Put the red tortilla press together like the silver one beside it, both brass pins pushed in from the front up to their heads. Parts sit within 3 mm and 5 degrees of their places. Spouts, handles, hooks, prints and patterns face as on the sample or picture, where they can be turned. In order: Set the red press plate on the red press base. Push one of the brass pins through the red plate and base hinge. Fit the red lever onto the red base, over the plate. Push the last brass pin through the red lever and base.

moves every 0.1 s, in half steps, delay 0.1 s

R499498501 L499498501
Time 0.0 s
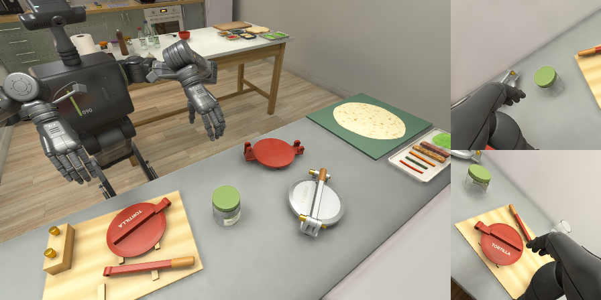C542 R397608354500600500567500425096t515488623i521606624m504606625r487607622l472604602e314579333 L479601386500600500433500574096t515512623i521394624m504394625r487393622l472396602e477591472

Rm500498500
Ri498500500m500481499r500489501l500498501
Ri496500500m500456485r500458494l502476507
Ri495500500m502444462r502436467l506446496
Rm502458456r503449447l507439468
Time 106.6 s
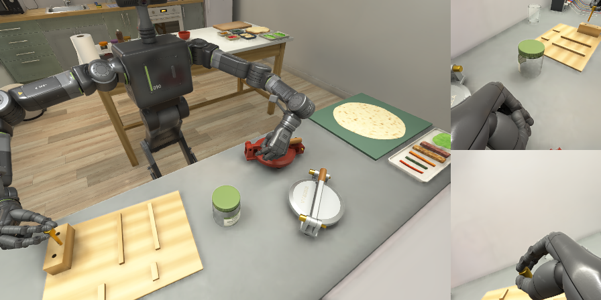C542 R391623316596528502514457411008t515534624i523552625m506562625r490543556l478542551e315588400 L530635394446581522519486597000t521456580i517452624m506456574r490460566l478462560e535597478

R576502579477484513500 L541500542508500498500
R575502581477484513500 L535500537508500498500
R575504581479482514500 L530500529
R576504579479482514500 L520498522503498499500
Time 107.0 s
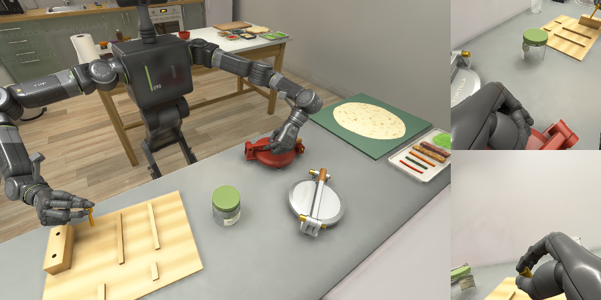C542 R405624331593537507527447420008t515534624i523552625m506562625r490543556l478542551e313586401 L538636401446580526518481596000t521456580i517452624m506456574r490460566l478462560e537596481

R576504579477482513500 L510498515503500499500
R578504580477482513500
R576504579477484513500
R578504580477484513500
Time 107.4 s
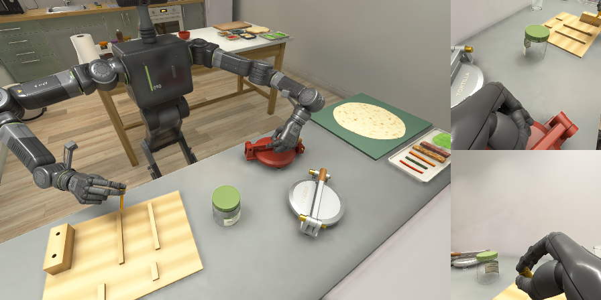C542 R421626348587548512543438434008t515534624i523552625m506562625r490543556l478542551e314587400 L540636403447580527518479596000t521456580i517452624m506456574r490460566l478462560e537596482

R575502581479482514500
R575502581479482514500 L501498503
R578502580477484513500
R578504580478484511500t500511497i500498499m500492497
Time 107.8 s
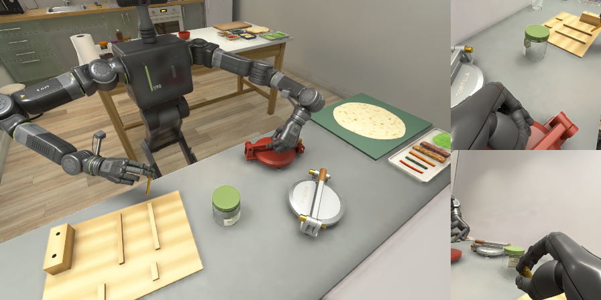C542 R440628367579560513558434453008t515534624i523552625m506562625r490543556l478542551e319593396 L540636403447580527518479596000t521456580i517452624m506456574r490460566l478462560e537596482

R577504582478484511500t501512496m500491496
R577504582477482513500
R577504582479482514500e554570475
R576502579477484513500e563580479
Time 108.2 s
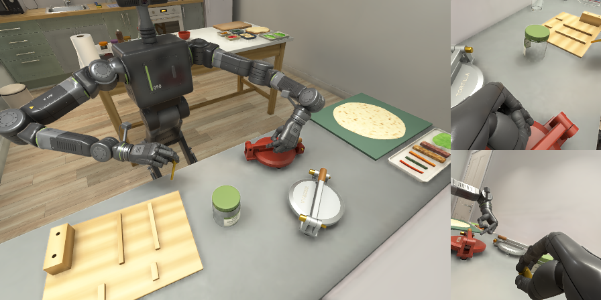C542 R454630381572568513568433470008t515534624i524552625m507562625r490543556l478542551e325602391 L540636403447580527518479596000t521456580i517452624m506456574r490460566l478462560e537596482

R576504583477484513500t500511497m499492497
R574502578477484513500t500512496
R575504581479484514500m499491496
R575504581479484514500
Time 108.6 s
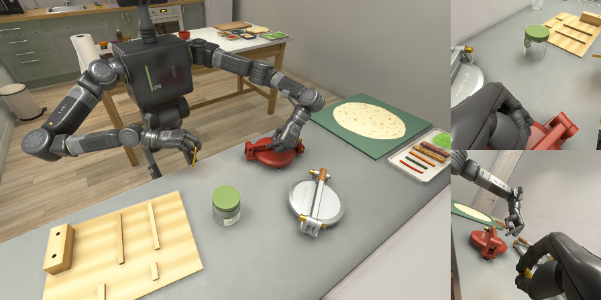C542 R473632400563578509578438492008t515534624i524552625m506562625r490543556l478542551e348621385 L540636403447580527518479596000t521456580i517452624m506456574r490460566l478462560e537596482

R575504581477484513500
R575504581477484513500
R575504581480484512500
R575504581480484512500
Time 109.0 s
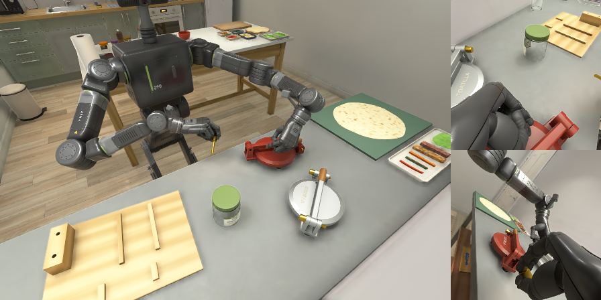C542 R489634418554584503584446511008t516534624i524552625m506562625r490543556l478542551e374627383 L540636403447580527518479596000t521456580i517452624m506456574r490460566l478462560e537596482

R573506580477482513500
R572506577477482513500e626474506
R572508570477482513500e617446501
R564514554477482513500e603424498
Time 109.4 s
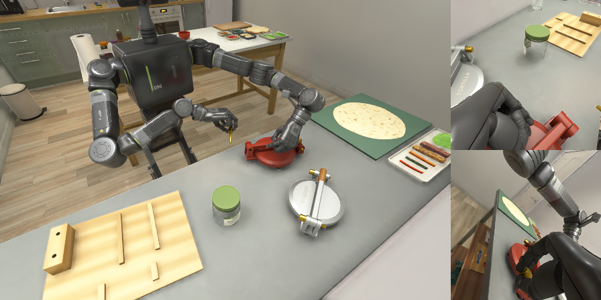C542 R506636434545589495586459531008t516534624i524552625m506562625r490543556l478542551e401622384 L540636403447580527518479596000t521456580i517452624m506456574r490460566l478462560e537596482

R555522534477484513500e583414497
R541526513480484512500e562420499
R530522500484486509500e543434500
R518516496488492505500e527452501
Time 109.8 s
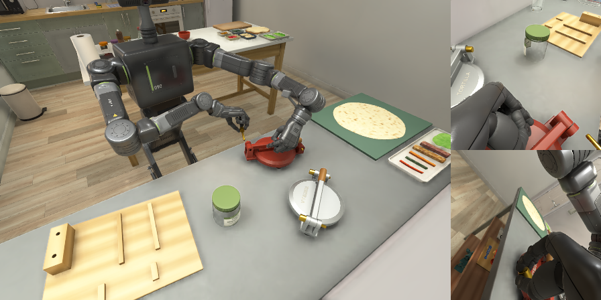C542 R516642437538591485584473546008t516534624i524552625m506562625r490543556l478542551e416605384 L540636403447580527518479596000t521456580i517452624m506456574r490460566l478462560e537596482

R506508497494496503500
R501500498t499511497i499499500
Rt498508498m500493497
Ri500499500
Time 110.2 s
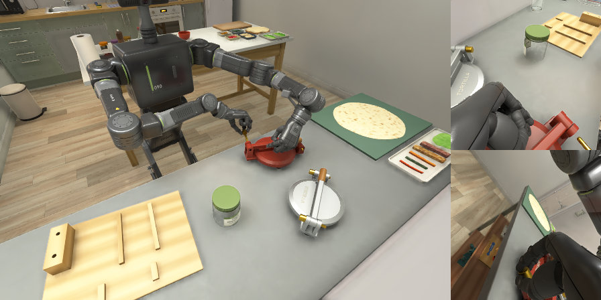C542 R517643437536592483584475549009t515534624i523552625m506562625r490543556l478542551e418602384 L540636403447580527518479596000t521456580i517452624m506456574r490460566l478462560e537596482

hold
Rt499509497
hold
R494498499 L494498499
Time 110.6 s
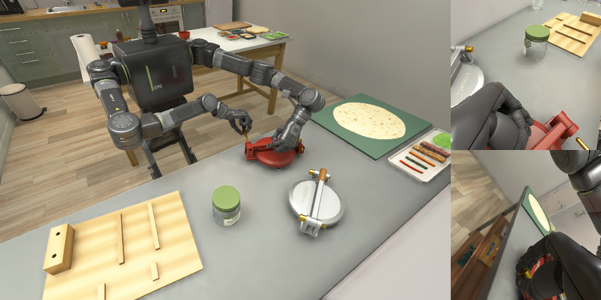C542 R517643437537592484584475549009t515533624i524552625m506562625r490543556l478542551e418602384 L540636403447580527518479596000t521456580i517452624m506456574r490460566l478462560e537596482

hold
hold
L496496500
hold
hold
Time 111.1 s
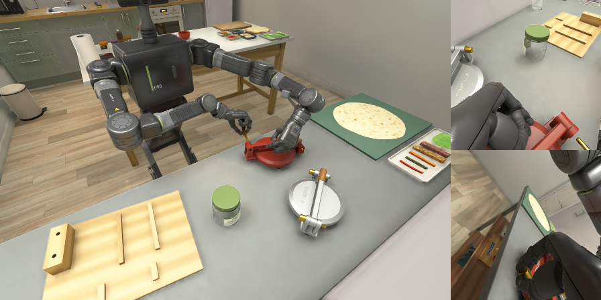C542 R517643437537592484584475548009t515533624i524552625m506562625r490543556l478542551e417602384 L540636403447580527518479596000t521456580i517452624m506456574r490460566l478462560e537596482

R496498500 L491500500
R496498498e500482496 L484506500
R497498494e502476496 L472516501
R498496492e500478496 L460524499
R498496492e499486497 L453530500
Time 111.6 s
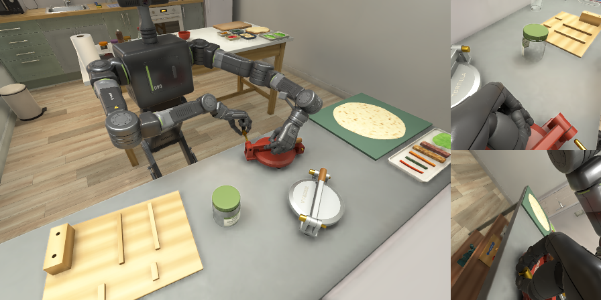C542 R517643436537592484584475549009t515533624i524552625m506562625r490543556l478542551e417599383 L537638403447580527518479596000t521456580i517452624m506456574r490460566l478462560e538597483

R498498490 L453530500
R498496490498500499500 L461524502
R497498494 L471520507
R497498496 L482514508
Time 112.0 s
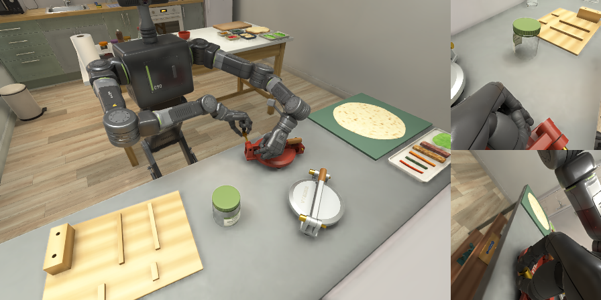C542 R517643434537592483584475549008t515534624i524552625m506562625r490543556l478542551e417597382 L527645403447580527518479596000t521456580i517452624m506456574r490460566l478462560e539603488

Rt500510497i499499499m500492496 L489508508e504500509
Rt500511497m500491496
Rt500513496i499498499m500490496
hold
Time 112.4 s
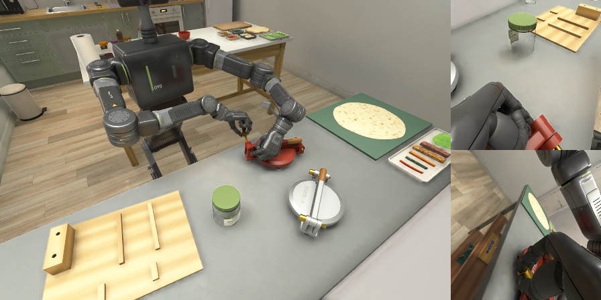C542 R517643434537591483584475549008t515534624i523552625m507562625r490543556l478542551e417597382 L526647404447580527518479596000t521456580i517452625m506456574r490460566l478462560e540603489

Rm499490496
hold
R496496495500504500500 L496496503
R496496491503508499500 L498496508
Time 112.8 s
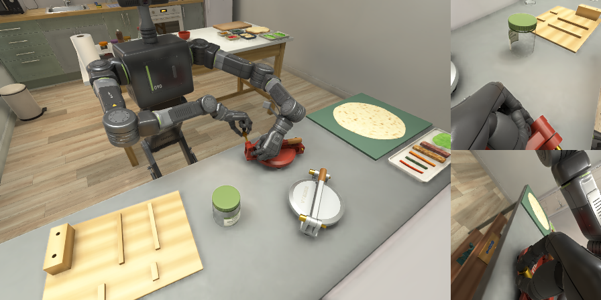C542 R517643434536592483584475548008t515535624i523552625m506563625r490543556l478542551e417597382 L526647404447580527518479596000t521456580i517452625m506456574r490460566l478462560e540603489

R494496486505514498500 L499496515i500501500
R495498479506520497500 L499496522
R496498473507524495500 L499498522i501503499
R497496467507524495500 L499502520
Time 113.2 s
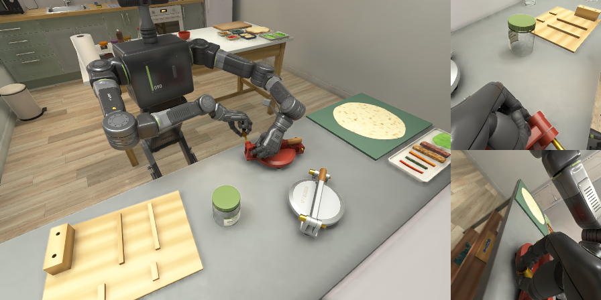C542 R516643432537592484588471537008t515536624i524553625m507564626r490543556l478542551e415602382 L526646407446580526517480596000t521456580i516443627m506456574r490460566l478462560e541603493

R497498462506520497500 L498504517i501507498
R500500462503516499500t501510497 Li501510497
R501502464 Li501513497
R501500469 Li502514496
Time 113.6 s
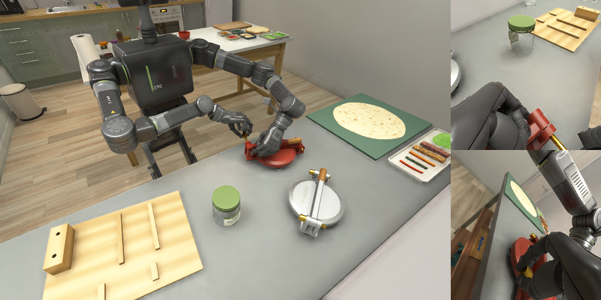C542 R517642429537592485591468528008t514536624i524553625m507565626r490543556l478542551e413604382 L526645408446580526517481597000t521456580i515441627m506456574r490460566l478462560e541603494

R499500472498506499500 Li502516496
Li503518495
Rt502511496i498495498m499490497 Li503521494
Li504522493
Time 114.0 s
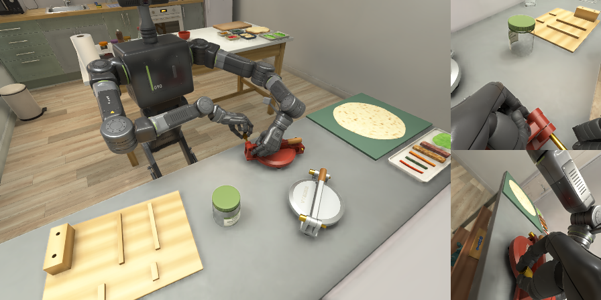C542 R517642428537592485590468528008t514536624i524553625m507565626r490543556l478542551e413604382 L526645408446580525517481597000t521456580i515440627m506456574r490460566l478462560e541603494

Li504522493
Li504524492
R499500481 L495504513i503524491
R499504481 L494504515i502526491
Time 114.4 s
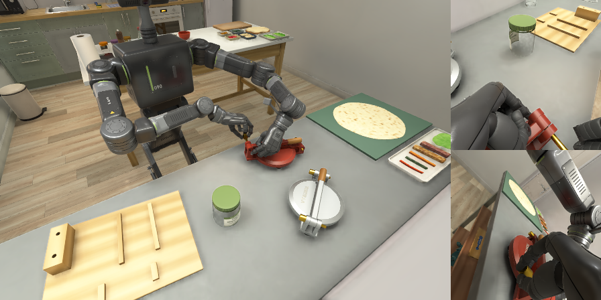C542 R517643428537592485591468528008t514537623i524553625m507566627r490543556l478542551e413604382 L527646407446580525517481597000t521456580i519441628m506456574r490460566l478462560e541603494

R500506479497504501500 Li501529489
R501504473495502502500 Li503530488
R503502465495500502500
R504500459495498502500 Li507532486
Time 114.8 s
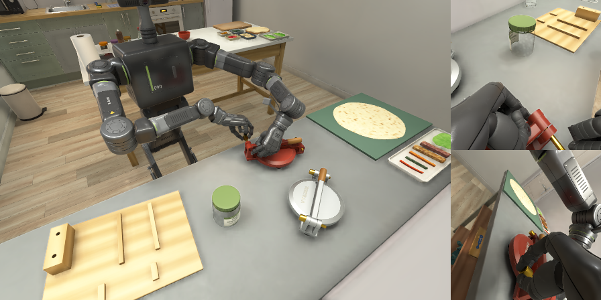C542 R517643426537592484590469529008t514537623i524553625m507566627r490543556l478542551e413604382 L526645407446581525517481597000t521456580i516443627m506456574r490460566l478462560e541603494

R502500458495498502500t502509498m498488496 Li507533485
R500498457495498502500 Li508534485
R500498457495498502500 L497504519
R501498460496498500500
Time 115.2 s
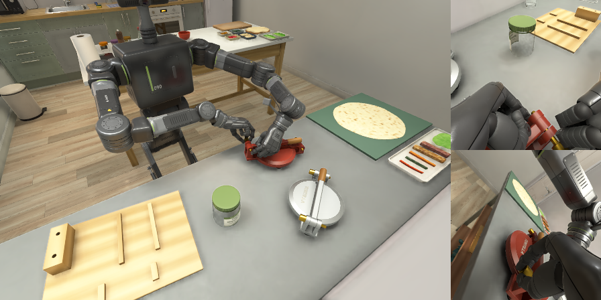C542 R518643421537592484589470535008t515538624i524554625m506566627r490543556l478542551e411599380 L526646407446581525517481597000t521456580i516444627m506456574r490460566l478462560e541603494

R500498466496500500500e497474494 Li507531486
R499498472
hold
hold
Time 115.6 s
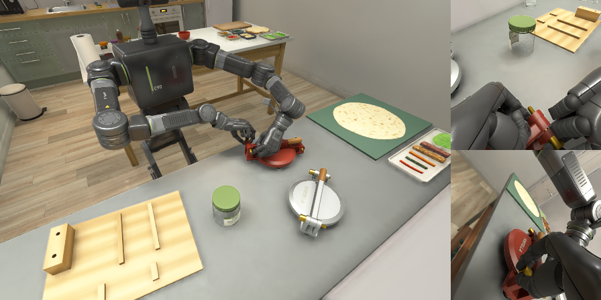C542 R518643419537592485588471537008t516538624i524555626m506566627r490543556l478542551e411596379 L526645407446581525517481597000t521456580i516443627m506456574r490460566l478462560e541603494

hold
R499500481 L496506512i507533485
R498500487t500507497i499494498m500491497 L495506502
R497500494t500502499i500498499m500497499 L495504493i507533484
R498500499t500499500i500501500m500501500 L497500489i508532483
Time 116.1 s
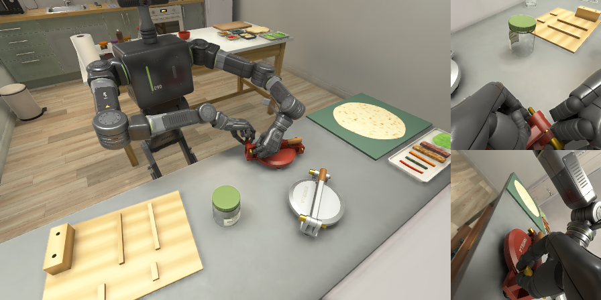C542 R518643419537592484588471537008t516538624i524555626m506566627r490543556l478542551e411596379 L526646406446580526517481597000t521456580i516447626m506456574r490460566l478462560e541603493

R496498503t500499500i499502500 L498494490i507529484
R497498505t500498500i500503500m500502500 L501488494
R499498506t500498500i500503500m500502500 L506484497i506522485
R498496508500500500500t500494500i500508500m500505499r500499501l500499501 L512480499i506520486
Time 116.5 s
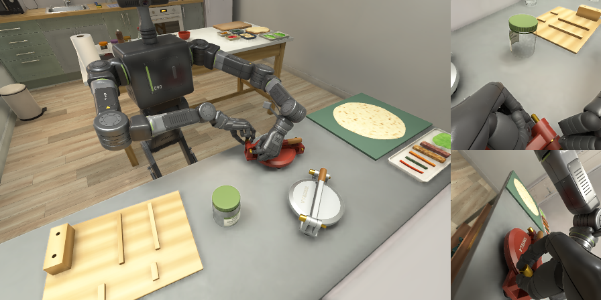C542 R518644420537591483589471536011t516536624i524556625m506569627r490543556l478542551e412597380 L526646403446580527518479596000t521457581i519461621m506456574r490460566l478462560e539603489

R495490513t500492500i499512500m500504499r500499502l500500503 L519474503i505517488
R494484520i499508500m500500499r500498506l500499504 L524470506i504513491
R495476522m500496499r500499504l501498506 L526468507i499494504
R495472522m500495499r500499507 L523468503i497487507
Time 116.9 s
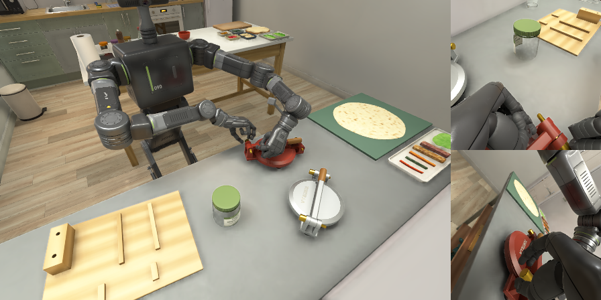C542 R518642422537591483589471536026t515529624i524567625m507572626r490542558l478542554e412597380 L530642403447580527518479596000t521458581i521470616m506456574r490460566l478462560e539600487

R494474520r500499505l501500502 L517476502i498487506
R493478512t500499501m500498500r500499503l500500502 L511484501i498493503
R494484506r500500502 L504490502i499495502
R496492503 Li499498501
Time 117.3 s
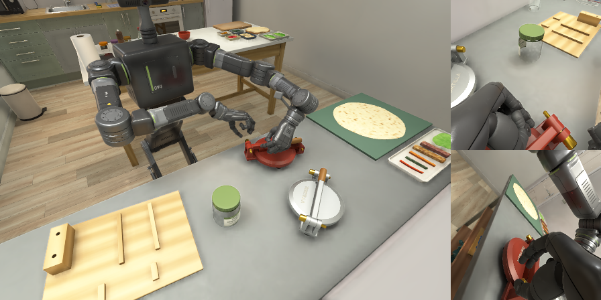C542 R517636426537591483589471536025t515527624i524567625m506567625r490540565l478540558e414594380 L535637404446580527518479596000t521456580i518455623m506456574r490460566l478462560e539598486

Rl501499501 Li500498501
Li500499501
R497498501t500498500i500502500m500502500 L497496501
R495492504t500492500i500508500m500508500 L501492503
R494482508t500488500i500512500m500512500 L505482503
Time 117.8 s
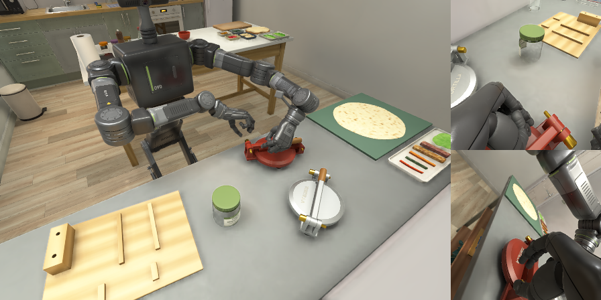C542 R517636426537592483589471536026t515526625i523567625m506567625r490540566l479539560e414594380 L535637404447580527518479596000t521456580i518453624m506456574r490460566l478462560e539598486

R490464515 L516468504
R486452522 L522456505
R482446525 L526450507
R482448525 L526452507e495464484
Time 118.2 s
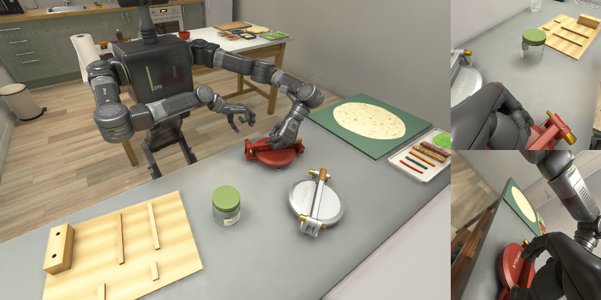C542 R516630429537591483589471536049t515515625i524579625m507579625r490540566l479539560e414590380 L539631404446580527518479596000t521456580i518454624m506456574r490460566l478462560e539594485

R488460518 L519462503
R492476511 L508476502
R495488504 L502488501
hold
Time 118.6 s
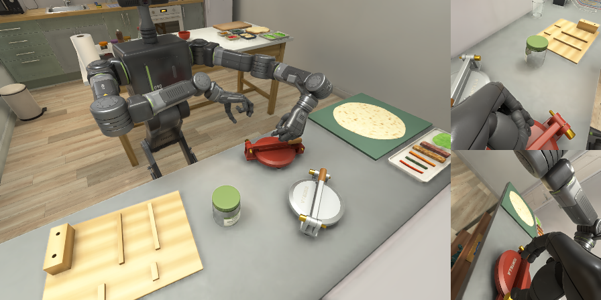C542 R514621433537591483589471536050t515515625i524579625m507579625r490540566l479539560e415584380 L544623405446580527518479596000t521456580i518454624m506456574r490460566l478462560e538589482

hold
hold
hold
hold
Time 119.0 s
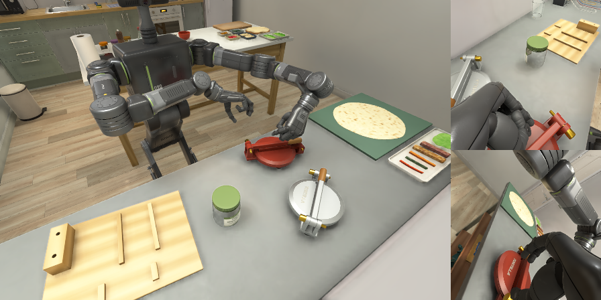C542 R514621433537592483589471536050t515515625i524579625m507579625r490540566l479539560e415584380 L544623405447580527518479596000t521456580i518454624m506456574r490460566l478462560e538588482

hold
hold
hold
hold
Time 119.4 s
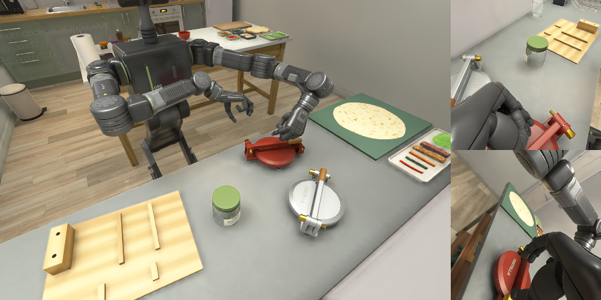C542 R514621433537592483589471536050t515515625i524579625m507579625r490540566l479539560e415584380 L544623405447580527518479596000t521456580i518454624m506456574r490460566l478462560e538588482

done
